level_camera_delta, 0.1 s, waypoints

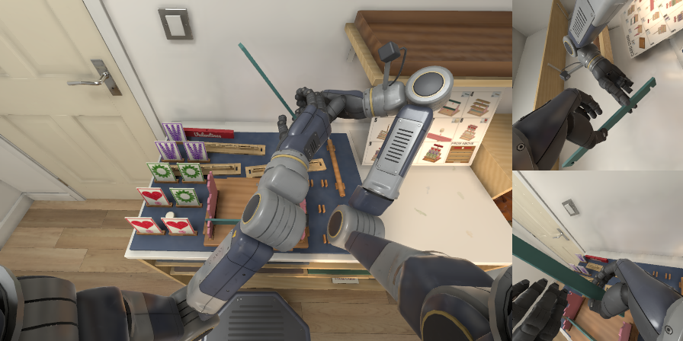R 108 353 388, -80 51 -31, -23 21 95, 25, tips 14 27 124, 23 66 126, 6 66 125, -10 43 56, -22 42 51. L 74 292 346, -25 21 94, -87 38 -32, 28, tips 15 -26 124, 21 -68 125, 4 -69 125, -12 -69 122, -28 -71 109. Base. Head 0 54. Camera 682, 0 82 58, 100 0 0

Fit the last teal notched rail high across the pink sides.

R499500499500500499486t502520494i499489497m500492497r500499500l501499501 L498502506499499499499t500500500i500500500r500499500l500499500 B500500500 E503497
